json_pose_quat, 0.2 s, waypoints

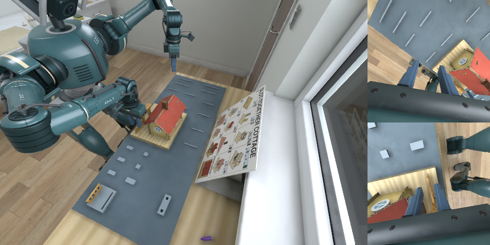R 351 -83 90, 0 0 -100, -100 0 0, 25. L 404 223 231, 2 -1 -100, 47 -88 2, 42. Base. Camera 710 -463 679, -21 62 -76, 93 37 5
{"right": {"position": [0.351, -0.083, 0.090], "rotation": [0.000, -0.707, 0.707, -0.002], "gripper": 0.025}, "left": {"position": [0.404, 0.223, 0.231], "rotation": [0.007, 0.971, 0.241, 0.006], "gripper": 0.042}, "base": [0.000, 0.000, 0.000]}

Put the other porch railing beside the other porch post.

{"right": {"position": [0.356, -0.171, 0.103], "rotation": [0.002, -0.707, 0.707, -0.003]}, "left": {"position": [0.404, 0.223, 0.230], "rotation": [0.004, 0.970, 0.241, 0.005]}}
